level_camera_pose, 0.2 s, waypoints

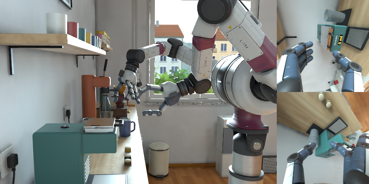R -87 181 1169, -31 89 -33, 72 0 -69, 37, tips 0 -28 145, 23 99 132, 0 27 147, -23 103 129. L 18 162 941, -93 37 -4, 37 93 1, 54, tips 0 37 145, 23 -35 147, 0 -35 147, -23 -36 147. Camera 497, 0 12 99, 100 0 0
R478545542469589467572500431037t500500500i500500500m500500500r500500500 L505540485407537496537593501054t500500500i500500500m500500500r500500500

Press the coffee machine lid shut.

done
